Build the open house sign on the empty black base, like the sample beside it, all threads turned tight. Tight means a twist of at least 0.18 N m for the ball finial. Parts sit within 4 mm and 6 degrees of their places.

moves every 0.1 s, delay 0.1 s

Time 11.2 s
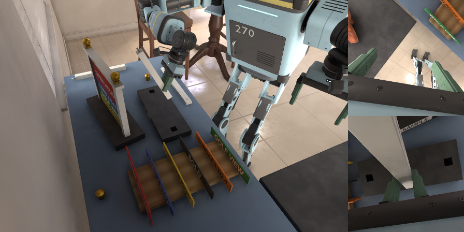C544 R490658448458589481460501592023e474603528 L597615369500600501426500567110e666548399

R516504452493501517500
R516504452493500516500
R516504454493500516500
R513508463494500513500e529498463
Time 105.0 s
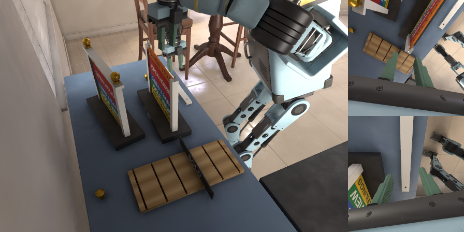C544 R504667499507599489581501558052e516575572 L496593420495600498575505565033e556556373

R499518505508514504500e496504486
R499521504506511503500e495515491
R499522503504507502500e496515494
R500513501502503501500e498508495
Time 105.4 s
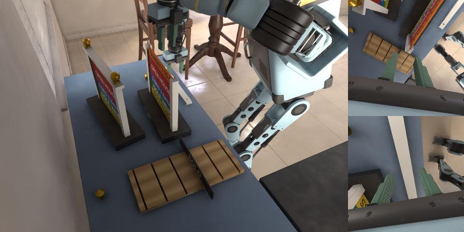C544 R503676502501600498591500542052e514578567 L496593420495600498575505565033e556556373

R500503500501501501500
hold
R500500500
hold
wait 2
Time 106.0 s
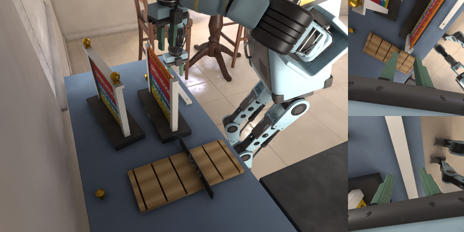C544 R503678502500600500592500540052e513580565 L496593420495600498575505565033e556556373

R499500501
hold
hold
hold
R500506500
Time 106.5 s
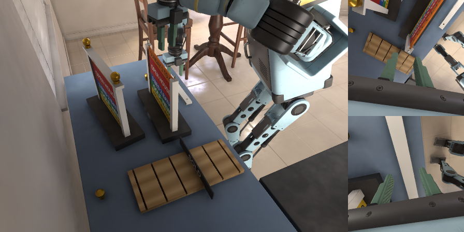C544 R503678502500600500591500540052e513580565 L496593420495600498575505565033e556556373

R500513500
R500521500500500499500
R500525499e498527503
R500523499
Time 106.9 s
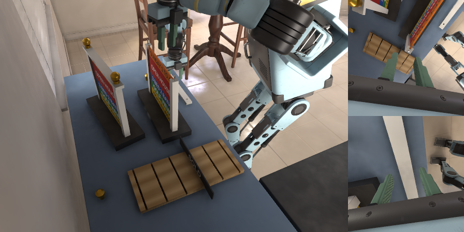C544 R503685502501600500591499540052e513584564 L496593420495600498575505565033e556556373

R500516500
R500507500
R500502500
hold
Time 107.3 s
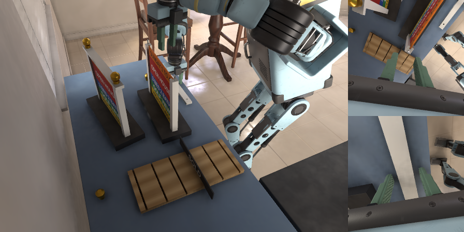C544 R503691502501600500592500540052e512592564 L496593420495600498575505565033e556556373

R500500500500500499460
R501500500500500499460
R500500500500500500460
R500500500500500500470
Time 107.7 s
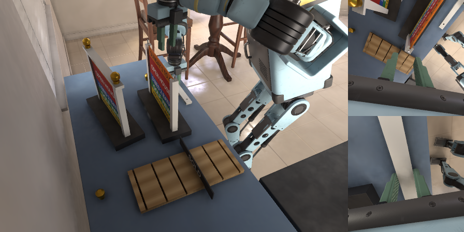C544 R503691502501600500592499540029e512592564 L496593420495600498575505565033e556556373

hold
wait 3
R500491500
R500480499
R500468497
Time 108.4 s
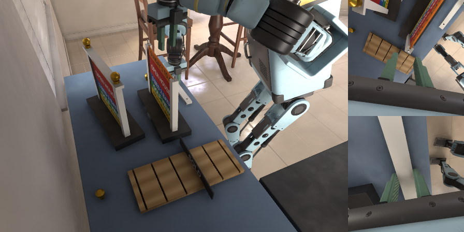C544 R503689502501600500592499540029e512591565 L496593420495600498575505565033e556556373

R501459495500499499500 L500500500
R503452491500497500500
R505451487500497501500e504470498
R505451485500498500500e505469496
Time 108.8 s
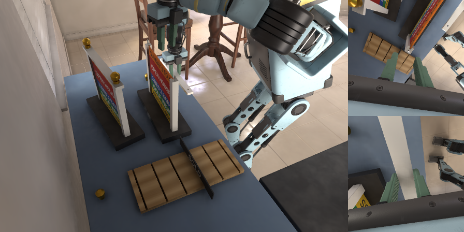C544 R503672499501600500591499542029e514581567 L496593420495600498575505565033e556556373

R506451484
R505451483500499500500
R505452484
R505451484
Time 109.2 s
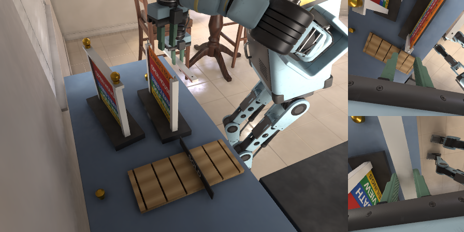C544 R506650493501600500590499544029e516569564 L496593420495600498575505565033e556556373

R505451483
R505452483e509475487
R505452483
R505451483
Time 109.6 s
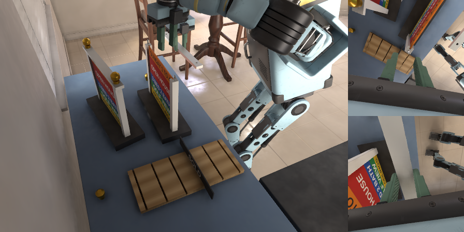C544 R508629485501600500590499545029e519558560 L496593420495600498575505565033e556556373

R505453485
R504462487
R503475491
R501487496
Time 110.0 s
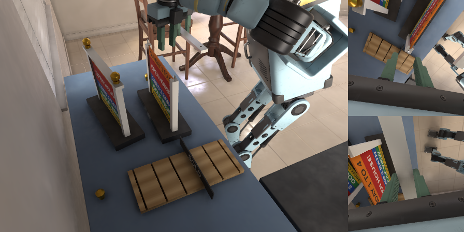C544 R511609479501600500589499545029e523550555 L496593420495600498575505565033e556556373

R500496499
hold
hold
hold
B504504499
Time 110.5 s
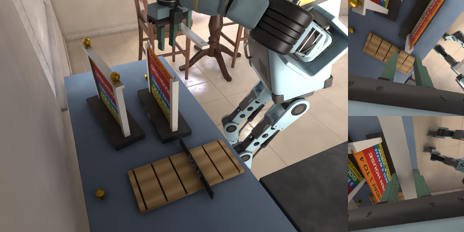C544 R511605478501600500589499545029e523549554 L496593420495600498575505565033e556556373

B511511497
B518518495
B524524493
B528529492
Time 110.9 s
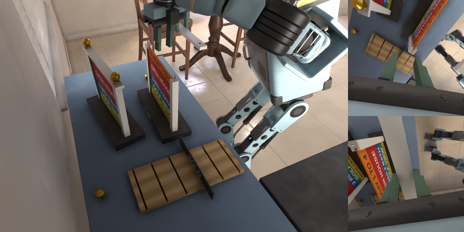C544 R508605474501600499590500544029e520549550 L492593417495600498576505565033e551556369

B531531491
B531531491
B530530491
B526526492
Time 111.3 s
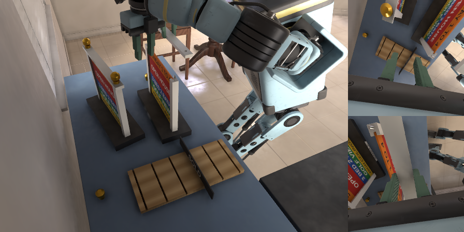C544 R495605462501600500591499542029e510549538 L478593405495600498578505563033e537556356

B521521494
B514515496
B507507498
hold
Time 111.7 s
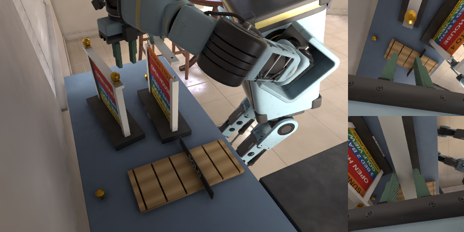C544 R485606453501600500592499540029e503549529 L467593396495600498579505561033e525556346

hold
hold
hold
hold
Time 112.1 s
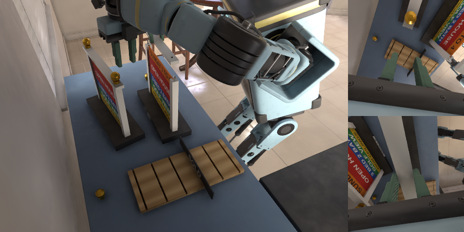C544 R486605454501600500592499540029e502549529 L468593397495600498579505561033e525556346

hold
hold
R501500499
R504505492
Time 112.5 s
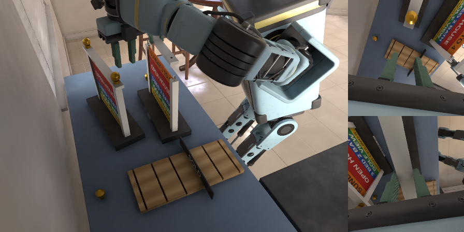C544 R486605453501600500592499540029e502549528 L467593397495600498579505561033e525556346

R507511486
R506516488
R503518494499500501500
R500515499
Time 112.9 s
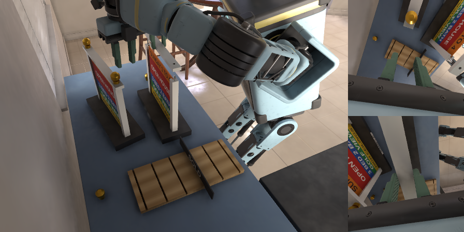C544 R488610449501600500592499540029e501551525 L467593396495600498579505561033e525556346

R500509501
R500504501
R500501500
hold
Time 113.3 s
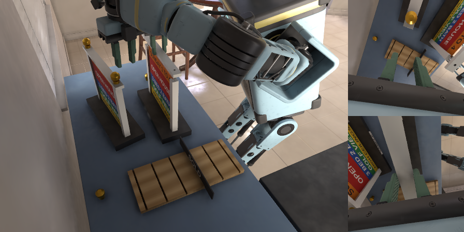C544 R488614449500600499592500540029e500553525 L467593397495600498579505561033e525556346

hold
hold
R500500500501500500500
R501501500
R501501499501500499500
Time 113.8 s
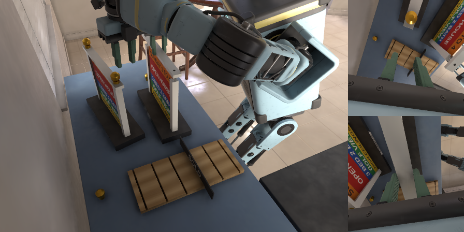C544 R488615449500600500592500540029e500553525 L467593397495600498579505561033e525556346

R501504500
R500507500
R500507500
R500504500
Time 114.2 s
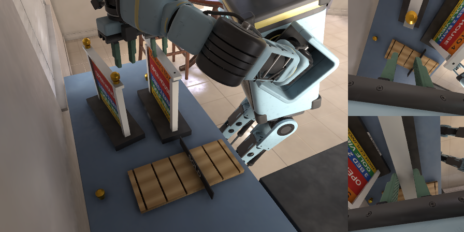C544 R488617448501600500592499540029e500553524 L467593397495600498579505561033e525556346

R500502500
hold
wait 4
R501499500
hold
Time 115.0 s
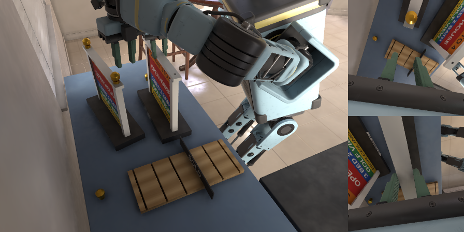C544 R488618448501600500592499540029e499554524 L467593397495600498579505561033e525556346

hold
R500500500
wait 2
R500502500
R500504500
R500507500
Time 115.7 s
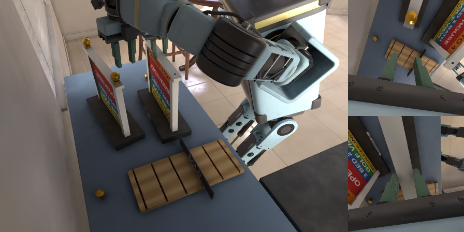C544 R488618448501600500592499540029e499554524 L467593397495600498579505561033e525556346

R500508500
R500507500
R500505500
hold
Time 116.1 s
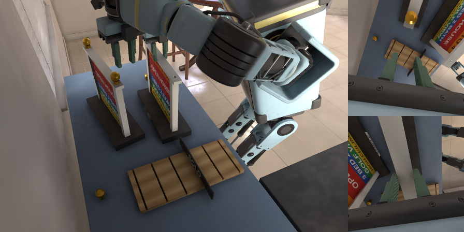C544 R488621448501600500592499540029e499556524 L467593397495600498579505561033e525556346

hold
R500501500501500501521
hold
hold
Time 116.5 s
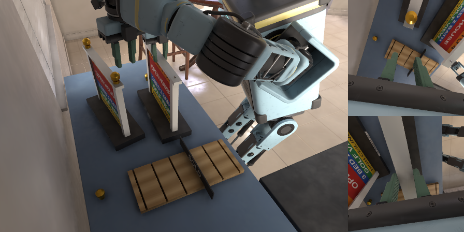C544 R488622448501600500592499540029e498556524 L467593397495600498579505561033e525556346

hold
hold
hold
hold
R500500500500500500500
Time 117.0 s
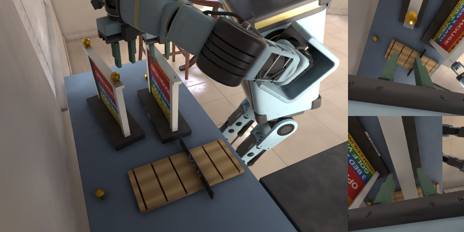C544 R488622448501600500592499540050e498556524 L467593397495600498579505561033e525556346

hold
hold
R500491500e504492499 L497508496500497500517
R499481502e506489503 L493518490500493500500
R497478510499503502500 L489530484500488499500
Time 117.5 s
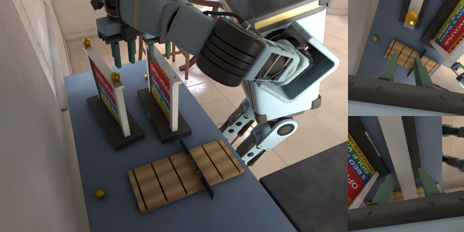C544 R488620448501600500592499540050e499554524 L467594396495600498578505563035e525557346

R493480521498507503500 L486539480500485499500
R489485535497511506500 L484541479500484500500e498517492
R486494544497513508500 L484541479500484500500e498517493
R485499548497514508500 L485541478500484499500e496517495
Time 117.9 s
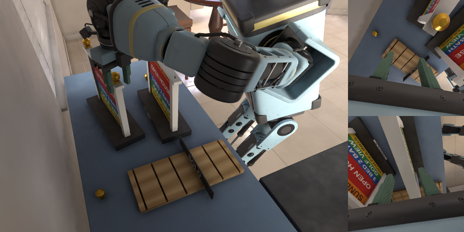C544 R485612457495600498595505530050e503550534 L461610388496600497563504577050e524564342

R485501548496515508500 L485541477501483499500e497517496
R485505547495515508500 L486541476501483500500e497517496
R485507547495514508500 L487540474500484500500
R485509547495514507500 L488540473500484500500
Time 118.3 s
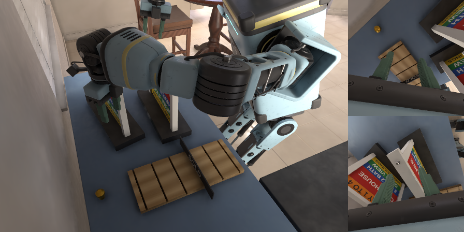C544 R479613479481598494598519507050e510550556 L454628378498600498541503591050e522571341

R485510546495514507500 L488539473500484500500
R485510547495514508500 L488539473500484500500
R486511546494514507500 L488539473500484500500
R488515541495513505500e522520531 L488540473500483500500e493518504
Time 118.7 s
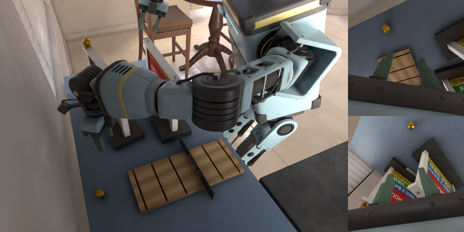C544 R472617500468594491594530484050e520557575 L448645366499600498518502598050e520581340

R490522533496513502500e514517520 L489539474500484500500e492518506
R493535519498513496500e499515506 L490540472500484500500e492522507
R497545506499512490500e485512493 L490538472500484500500e492523509
R499551500500512488500e479512487 L494538478500488500500e492523509
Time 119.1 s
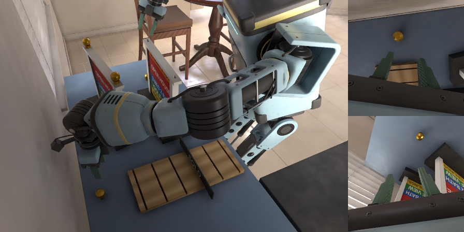C544 R468627514465593492588530464050e525566585 L443663354500600498492502600050e517590343

R499551499500512488500e478512486 L496531486500492500500
R499550499500512488500 L498517494
R499550500500513488500 L500506499
R500548500500513488500
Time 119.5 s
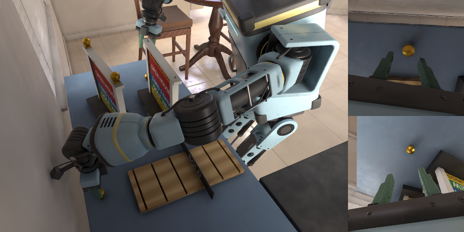C544 R467650514482598496584513447050e515572578 L441676348501600499479501598050e514598346

R501548500500512489500
R500543500501509492500e486526489
R501535500501505495500e490524492
R501520500500503497500e495514496
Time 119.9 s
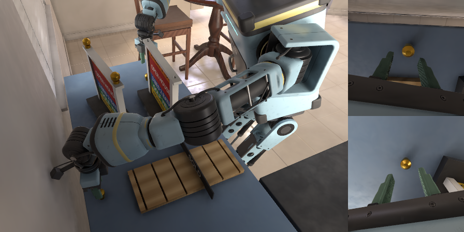C544 R467671514498600499575500433050e507583572 L441676348501600499479501598050e514598346

R500505500e499504499
hold
hold
hold
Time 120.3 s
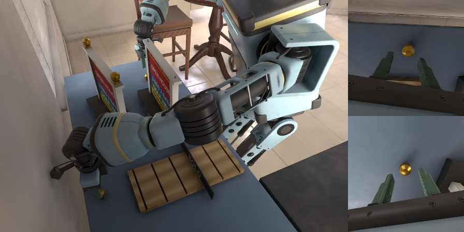C544 R467676514501600499573498431050e506586571 L441676348501600499479501598050e514598346

hold
R499506500 L497509502
R499513500 L495519503500499500500
R498522500501499501500 L497525503
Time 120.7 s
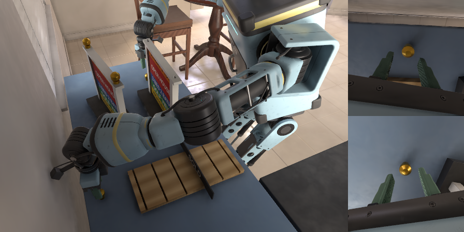C544 R467677514501600499573498431050e506587571 L440677348501600499479501598050e513599347

R497526499 L499522501
R499523499 L500518499
R499516500 L500511500
R500509501 L500505500
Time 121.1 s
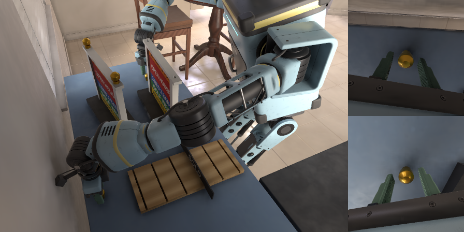C544 R466687513500600499573500432050e504592568 L439687349501600499478501598050e511606351

R500503500
hold
R500500500500500500460 L500501500500500500460
R500500500500500500460 L500501500500500500460
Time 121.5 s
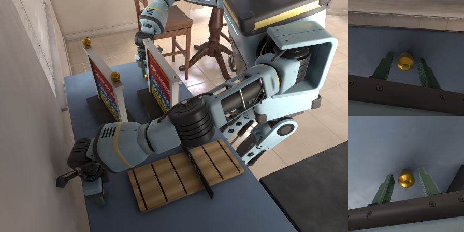C544 R466689514500600499573500432050e504593568 L439688349501600499478501598050e511607352

R500500500500500500460 L500500500500500500460
R500500500500500500465 L500500500500500500470
hold
hold
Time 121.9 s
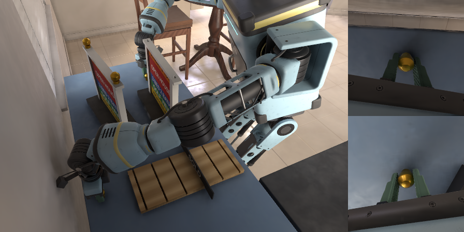C544 R466689514500600499573500432028e504593568 L439689349501600499478501598028e511607352

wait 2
R500490500499500500500 L499490502
R500478499 L499480505
R499464498499497500500 L500472508500502499500
R501455496500494499500e506476506 L504470512500504499500e503476491
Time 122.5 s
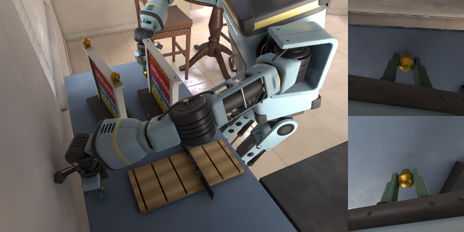C544 R466683513500600498574499432028e505591569 L439683350501600499479501598028e512604351

R501451495500491499500e506474505 L512467520500508500500
R502450495500489500500e507476505 L522467526500513500500
R502449493500487500500e506476502 L527467529501515499500
R502448491500486500500 L528465530501515499500
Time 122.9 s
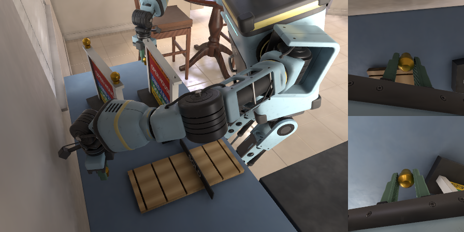C544 R467661511500600498583499444028e508581572 L446669359501600498494502600028e516592343

R503449488500485500500 L528466531501516499500
R504450486500485500500 L527466530501516499500
R504450483501484500500 L527465530501516500500
R504451481501484500500e499477487 L527465530501516500500e511480494
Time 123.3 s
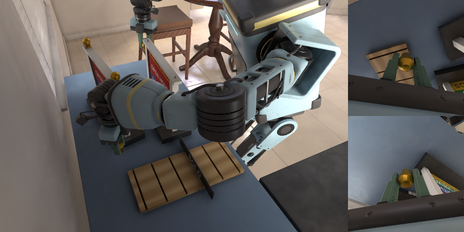C544 R468638506500600498594499465028e509571571 L459654372501600498518501598028e523583336

R505452479500484500500e499476484 L528465531501516499500
R506454477500484500500e498479483 L528465531500516499500
R507459471500485499500e495481478 L527466531500516499500
R508464466500485499500e494482474 L527466531501515499500
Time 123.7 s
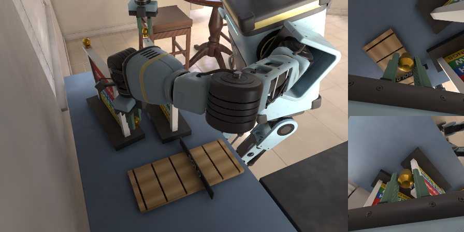C544 R471617496500600499599500489028e509561565 L472639385501600498541501591028e527575334

R508471464500486500500e494484473 L527466531501514500500
R509479467500488500500 L528467531501511500500
R506492479499493501500 L526465533501507500500
R502509493 L527467533
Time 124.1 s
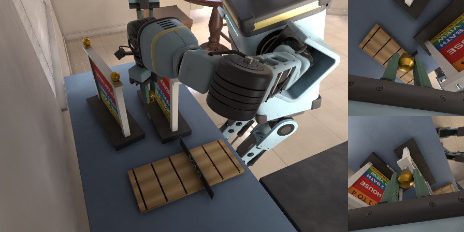C544 R475605481500600499600500509028e506554553 L484624398500600499557501582028e529568336

R499510500 L526467534500501499500
R499503501500500500500 L526468534e497475517
L525473531
L522479527
